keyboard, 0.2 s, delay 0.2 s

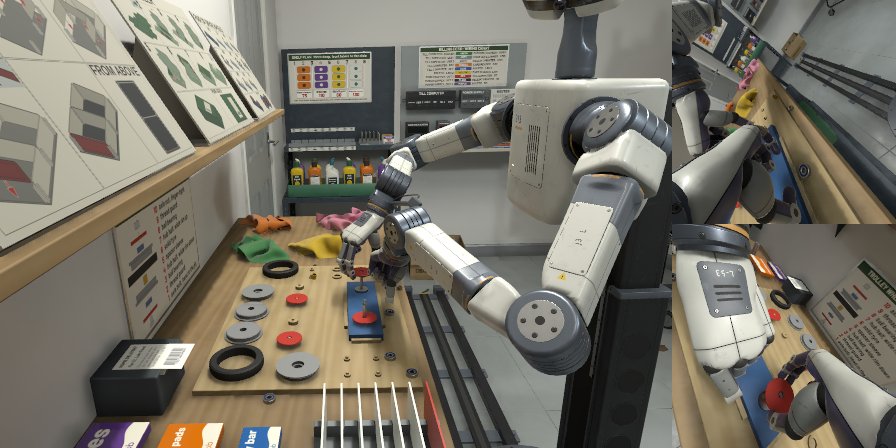R 50 441 1052, -1 100 0, -84 0 -54, 44, tips 16 18 124, 24 77 125, 7 76 124, -10 43 56, -22 42 51. L 102 467 961, -24 97 1, -5 -1 -100, 31, tips 16 -15 107, 16 -78 108, 6 -44 74, -10 -40 66, -21 -39 60. Base. Camera 522, -1 29 96, 100 2 0

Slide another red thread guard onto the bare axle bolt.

R> f8 x15 L> d1 f7 s1 x7 thumb 1 -5 -1 index 1 5 0
